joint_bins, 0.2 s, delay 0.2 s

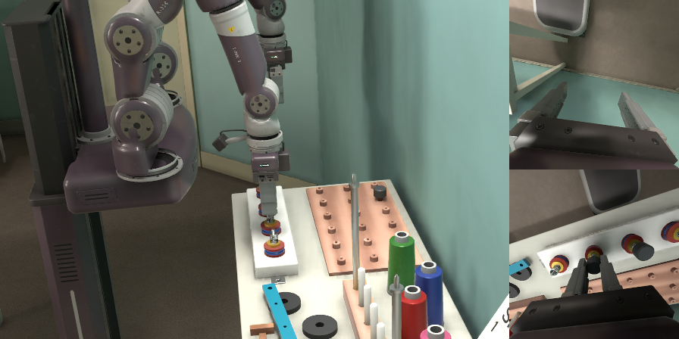R joints 8 2 31 131 1 16 -1, 286 -220 70, 0 0 -100, 13 99 0, 25. L joints 23 7 26 111 0 36 -23, 357 315 121, 0 0 -100, 0 100 0, 94. Torso joints 666. Base. Camera 198 -1622 776, 4 91 -41, 99 -8 -7

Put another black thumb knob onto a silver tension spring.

128 128 127 129 128 128 211 55 128 128 128 128 128 128 128 255 128 128 128 128
